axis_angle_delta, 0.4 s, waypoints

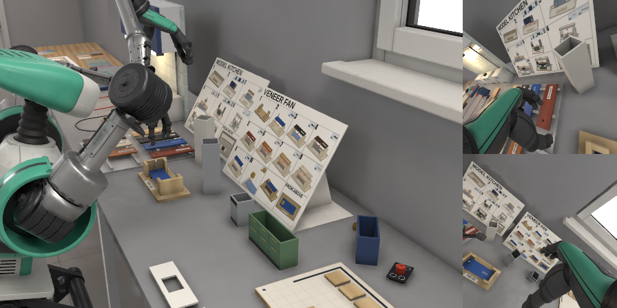R 428 49 405, 0 0 -100, 100 0 0, 96, tips 15 -12 123, 21 106 124, 4 106 125, -13 107 122, -28 104 102. L 500 356 87, 0 -1 -100, -77 -64 1, 60, tips 15 -9 124, 24 -84 125, 6 -85 125, -10 -41 66, -22 -39 60. Base. Camera 16 -1181 685, 40 83 -38, 90 -44 -1

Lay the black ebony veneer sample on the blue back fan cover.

right position: 0.0 0.0 0.0
left position: 3.5 11.2 -0.6; rotation: 0.02 -0.02 1.00 26.8; thumb: 0.0 0.0 0.0; middle: 0.0 0.0 0.0; ring: 0.0 0.0 0.0; little: 0.0 0.0 0.0
base: 0.0 0.0 0.0
